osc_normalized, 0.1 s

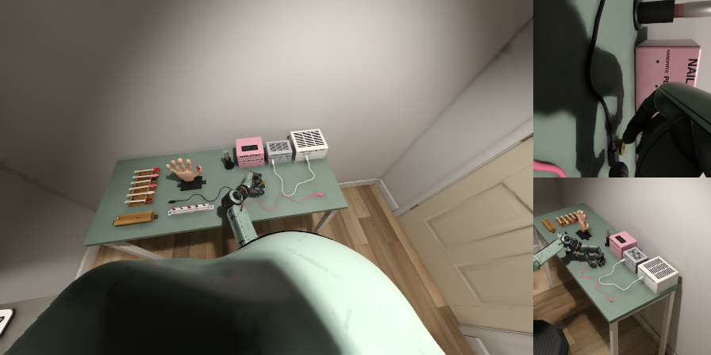R 533 267 17, 53 -55 -64, 72 69 1, 14, tips 22 33 129, 23 80 131, 8 52 89, -13 49 80. Base. Head 25 56. Camera 94 30 834, 51 24 -83, 43 -90 0

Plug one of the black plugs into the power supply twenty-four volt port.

[0.005, -0.004, -0.018, 0.000, 0.000, 0.000, 0.75, 0.000, 0.000, 0.000, 0.000, 0.000, 0.000, 0.000, 0.000, 0.000, 0.000, 0.000, 0.000, 0.000, 0.000, 0.000, 0.000, 0.000]
